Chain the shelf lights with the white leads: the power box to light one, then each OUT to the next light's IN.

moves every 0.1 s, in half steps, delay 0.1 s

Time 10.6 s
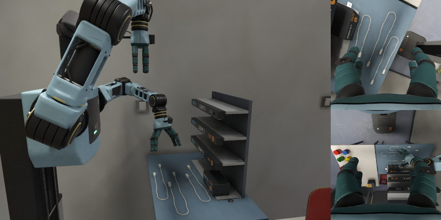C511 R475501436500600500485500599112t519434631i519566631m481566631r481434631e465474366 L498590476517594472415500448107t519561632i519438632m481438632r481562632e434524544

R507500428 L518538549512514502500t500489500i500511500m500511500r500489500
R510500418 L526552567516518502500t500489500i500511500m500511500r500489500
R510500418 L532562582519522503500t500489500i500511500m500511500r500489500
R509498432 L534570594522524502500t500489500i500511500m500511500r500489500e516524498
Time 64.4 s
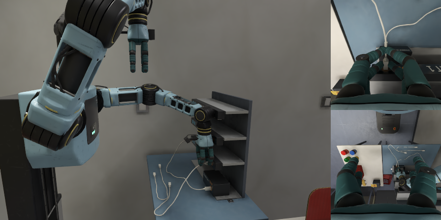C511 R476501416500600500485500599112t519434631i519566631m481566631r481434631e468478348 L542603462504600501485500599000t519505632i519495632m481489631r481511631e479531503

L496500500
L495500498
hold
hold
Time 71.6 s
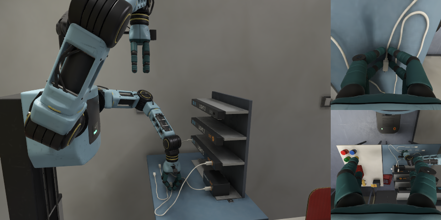C511 R478501416500600500485500599112t519434631i519566631m481566631r481434631e468477348 L506641475500600498401500485001t519510631i519493631m481486631r481514631e466542524

L497500499t500495500i500505500m500499500
Lt500494500i500506500
hold
Lt500493499
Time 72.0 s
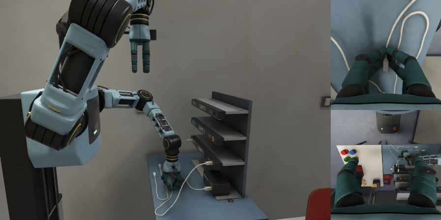C511 R478501416500600500485500599112t519434631i519566631m481566631r481434631e468477348 L506641475500600498401499485000t519508632i519494632m481485631r481514631e466542524

Lt500492496i500510495m500507498r500492497
Lt500484491i500522487m500519492r500480491
Lt500478487i500532478m500529485r500470484
Lt500477486i500534476m500530483r500470482
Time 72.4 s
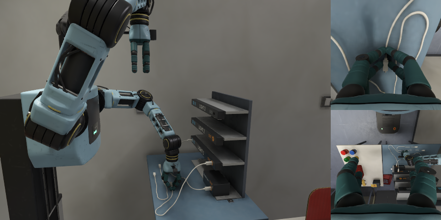C511 R478501416500600500485500599112t519434631i519566631m481566631r481434631e468478348 L506641475500600498401500485000t519505632i519495632m481488630r481511630e465542524

hold
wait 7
L497488499502502499500
L496474500502506499500
L496456502504514498500
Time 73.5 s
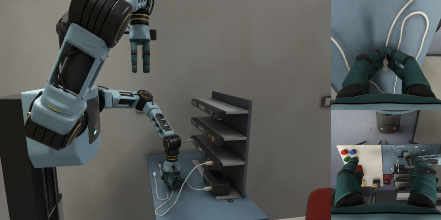C511 R478501416500600500485500599112t519434631i519566631m481566631r481434631e468478348 L505640475500600498401500486000t519505631i519495632m481488630r481511630e465541525

L496446506504520500500
L498444516504528500500
L498446527503534501500
L498448538503540501500
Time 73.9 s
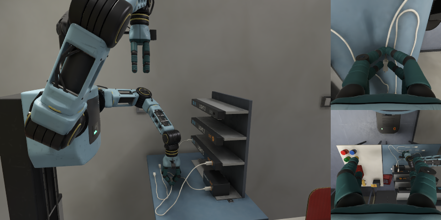C511 R478501416500600500485500599112t519434631i519566631m481566631r481434631e468477348 L505632477500600500400500497000t519505631i519495632m481488630r481511630e463537528

Re501500502 L500446543502544499500e472468527
L499444546502546499500e469466526
L498442548503546501500
L500440552503548501500
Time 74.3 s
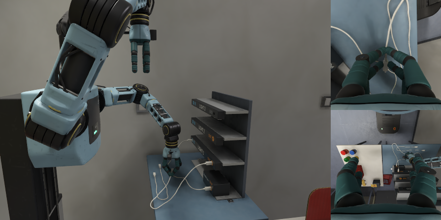C511 R478501416500600500485500599112t519434631i519566631m481566631r481434631e468477347 L505623484501600501402501522000t519505631i519495632m481488630r481511630e457531532

L500438558503548501500
L503434564502548499500
L505432569502548499500
L505430576502548499500
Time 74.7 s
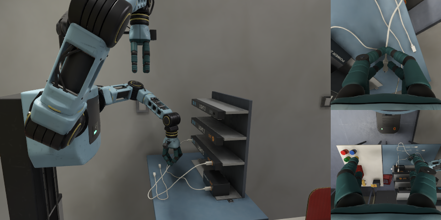C511 R478501416500600500485500599112t519434631i519566631m481566631r481434631e468477347 L506613494501600501412500547000t519505631i519495632m481488630r481511630e449528538

L507428579503548501500
L508426581502548499500
L508424583502548499500
L509424585504548498500
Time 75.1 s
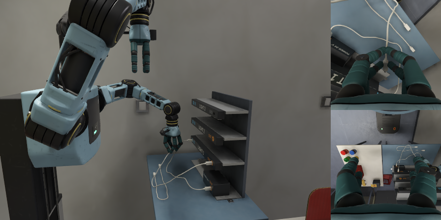C511 R478501417500600500485500599112t519434631i519566631m481566631r481434631e468477347 L507602507502600501427501569000t519505631i519495632m481488630r481511630e440526542

L509424585504548498500e463484511
L509426585504548498500
L508426583502548499500
L510426582502548499500
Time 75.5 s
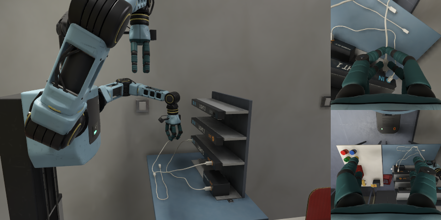C511 R478501417500600500485500599112t519434631i519566631m481566631r481434631e468478348 L509591519503600502445501584000t519505631i519495632m481488630r481511630e435525543

L510430578502546499500
L514438570502540499500
L520448559502534499500
L535462544502528499500
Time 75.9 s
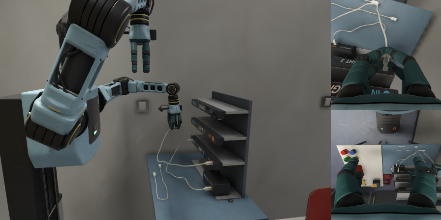C511 R478501417500600500485500599112t519434631i519566631m481566631r481434631e468478348 L511579534504600500470501596000t519505631i519495632m481488630r481511630e433523544

L550476531502520499500
L553486519502514499500
L548494511
L536496504502506499500
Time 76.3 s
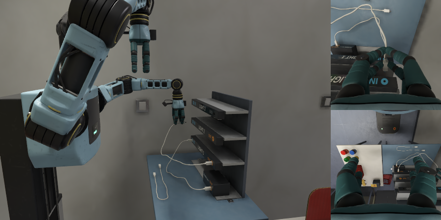C511 R478501417500600500485500599112t519434631i519566631m481566631r481434631e468478347 L518575539504600500481501598000t519505631i519495632m481488630r481511630e439522542

L525498503
L515498500501502497500
L509498501
hold
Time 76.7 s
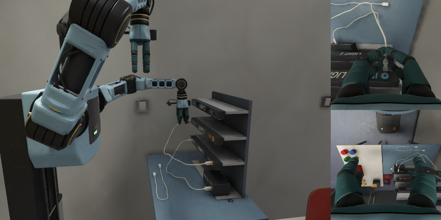C511 R478501417500600500485500599112t519434631i519566631m481566631r481434631e468478348 L523575540505600500484500599000t519505631i519495632m481488630r481511630e444521539

L501498497
hold
hold
hold
hold
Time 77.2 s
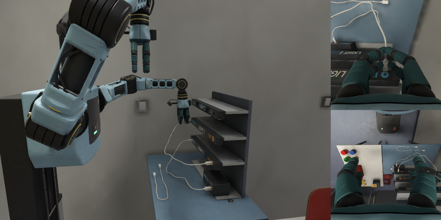C511 R478501417500600500485500599112t519434631i519566631m481566631r481434631e468478348 L524575540505600501484500599000t519505631i519495632m481488630r481511630e444521539

hold
hold
L498498494
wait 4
L504498498
L510498498
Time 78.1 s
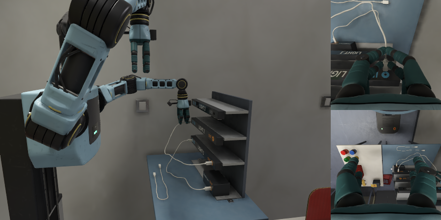C511 R478501417500600500485500599112t519434631i519566631m481566631r481434631e468478348 L524575540505600501484500599000t519505631i519495632m481488630r481511630e444521539

L514498498
L514496498
L513494499e519490488
L511494500
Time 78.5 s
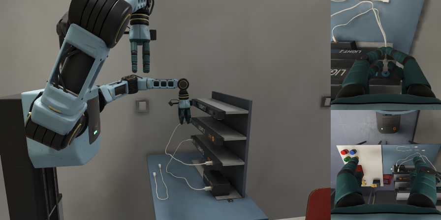C511 R478501417500600500485500599112t519434631i519566631m481566631r481434631e468478348 L526575540505600500484500599000t519505631i519495632m481488630r481511630e446521538

L511494500
L513494499t499478487
L514496498
L517498499
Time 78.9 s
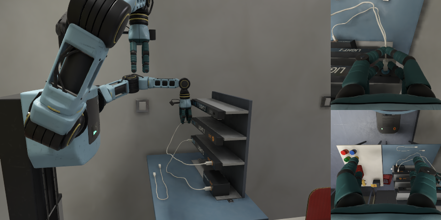C511 R477501417500600500485500599112t519434631i519566631m481566631r481434631e468478348 L527575540505600500483500599000t519505631i519495632m481488630r481511630e449520536

L520498501
L522498500
L522500500
hold
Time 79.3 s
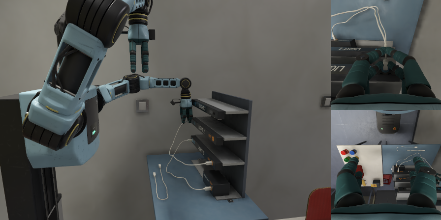C511 R477501417500600500485500599112t519434631i519566631m481566631r481434631e468478348 L529574541504600500484500599000t519505631i519495632m481488630r481511630e451520535

L506498498
L498498496
L494498496
L493498494
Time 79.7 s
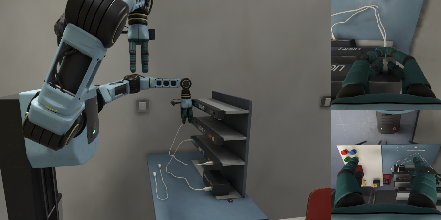C511 R477501417500600500485500599112t519434631i519566631m481566631r481434631e468478348 L529575541505600501484500599000t519505631i519495632m481488630r481511630e451520535

L493498494
hold
hold
hold
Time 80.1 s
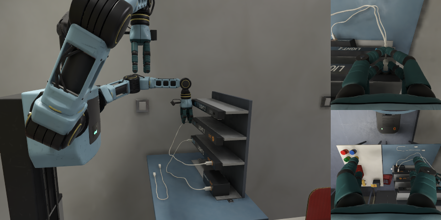C511 R478501417500600500485500599112t519434631i519566631m481566631r481434631e468478347 L529575541505600501483500599000t519505631i519495632m481488630r481511630e449520536

L498498494i500533477m500528483r500471483
L498498496t500487492i500523485m500521489r500479489
Lt500502497i500502495m500505497r500495497
Lt500514500i500487499m500493501r500507501
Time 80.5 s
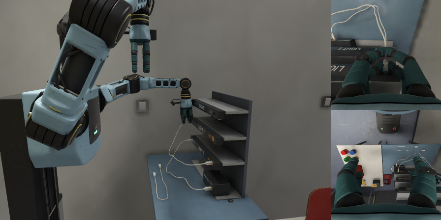C511 R478501417500600500485500599112t519434631i519566631m481566631r481434631e468478347 L529575541505600501483500599000t519506631i519495631m481488630r481512630e449520536

Lt500515501i500484500m500491501r500509501
Lt500512501i500485501m500491501r500509501
Lt500505500i500492500m500495500r500506500
Lr500502500
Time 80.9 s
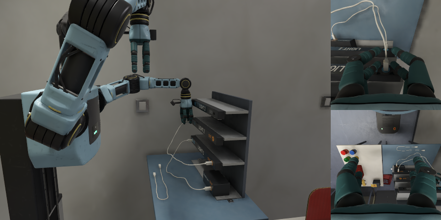C511 R478501417500600500485500599112t519434631i519566631m481566631r481434631e468478348 L529575540505600501484500599024t519520631i519480631m481479631r481521631e449520536

Lm500501500
Lm500501500r500499500
hold
L492492497
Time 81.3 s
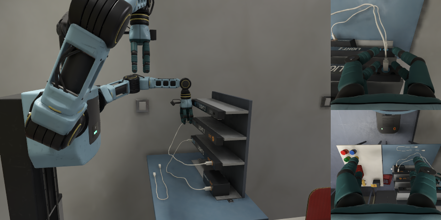C511 R478501417500600500485500599112t519434631i519566631m481566631r481434631e468478348 L529575540505600500484500599025t519520631i519479631m481480631r481520631e449520536

L482484494501500497500
L468474491
L455466490500498496500
L448468489500494496500
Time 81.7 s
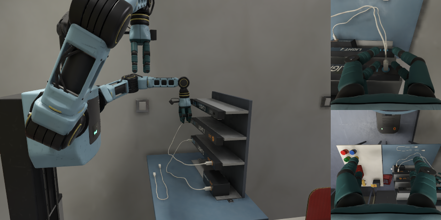C511 R478501417500600500485500599112t519434631i519566631m481566631r481434631e468478348 L525572540507600501483500599025t519520631i519479631m481480631r481520631e444520539

L452482487501488497500
L458502487500482500500
L466524486501474502500
L467540483499466503500
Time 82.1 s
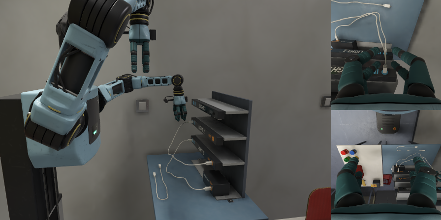C511 R477501417500600500485500599112t519434631i519566631m481566631r481434631e468478348 L518571538508600502475500597025t519520631i519479631m481480631r481520631e437521542

L466550481499458503500e480514510
L462556481497454503500e476510510
L460560482497452503500e478512509
L462560481497450503500
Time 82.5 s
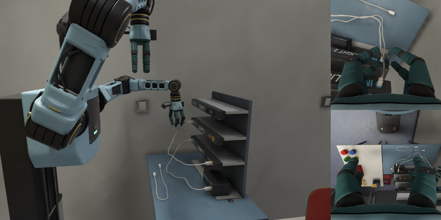C511 R478501417500600500485500599112t519434631i519566631m481566631r481434631e468477347 L514579536506600503455500589025t519520631i519479631m481480631r481520631e434523543

L462560481497450503500
L465562482499450503500
L465562482499450503500
L463562483497450503500
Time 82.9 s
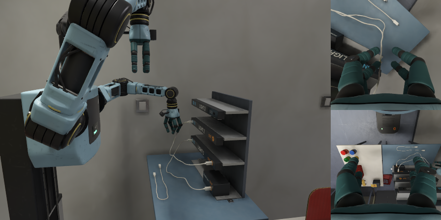C511 R478501417500600500485500599112t519434631i519566631m481566631r481434631e468477347 L507590533503600503429500571025t519520631i519479631m481480631r481520631e430526545

L463560483496450502500
L463560485496450502500
L465560484496452502500
L465562484496452502500
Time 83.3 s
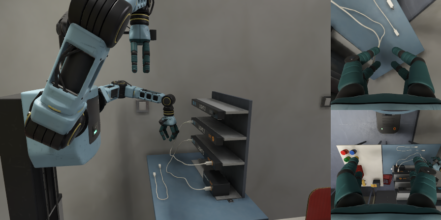C511 R478501417500600500485500599112t519434631i519566631m481566631r481434631e468477347 L501600531501600502413500548025t519520631i519479631m481480631r481520631e428529546

L466562486496450502500
L464562487496450502500
L464560487496450502500
L464560487498452501500
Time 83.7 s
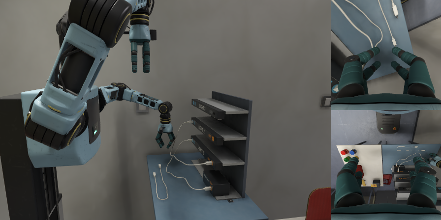C511 R478501417500600500485500599112t519434631i519566631m481566631r481434631e468477347 L496611529500600500403500522025t519520631i519479631m481480631r481520631e425532546

L467558488497454499500
L469554489497458499500
Re501500502 L475550491497462499500e490520502
L480552493497470499500e500518500
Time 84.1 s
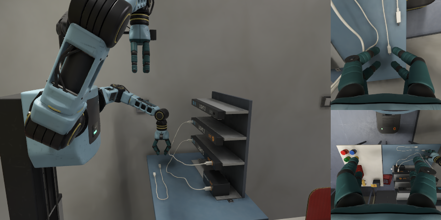C511 R478501417500600500485500599112t519434631i519566631m481566631r481434631e468477347 L492619528500600499400500501025t519520631i519479631m481480631r481520631e424534547

L485562495498480501500
L490566496500488500500
L494560496
R498500496 L497548497
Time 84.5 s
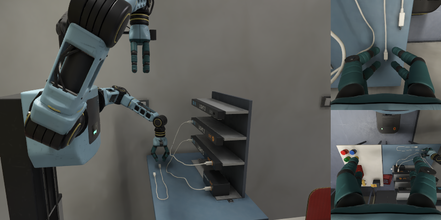C511 R478501417500600500485500599112t519434631i519566631m481566631r481434631e468477347 L490629527500600498401499489025t519520631i519479631m481480631r481520631e425537546

L497532497
L497522499
L497514499
hold
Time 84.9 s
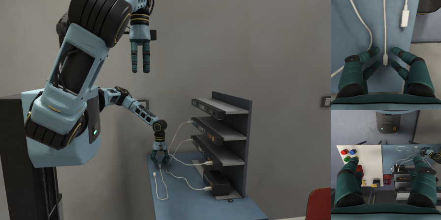C511 R478501417500600500485500599112t519434631i519566631m481566631r481434631e468477347 L490635527500600498401499488025t519520631i519479631m481480631r481520631e428538546

hold
hold
hold
L499500498
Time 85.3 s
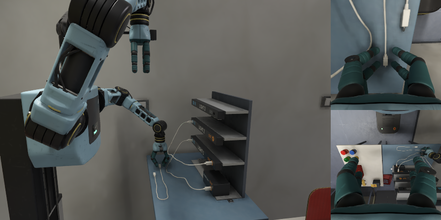C511 R478501417500600500485500599112t519434631i519566631m481566631r481434631e468477347 L490636527500600498401500488025t519520631i519479631m481480631r481520631e428538546

L499510498
L499520498t500496500i500504500m500504500r500495500
L499528498
L501528497t500496500m500504500r500495500
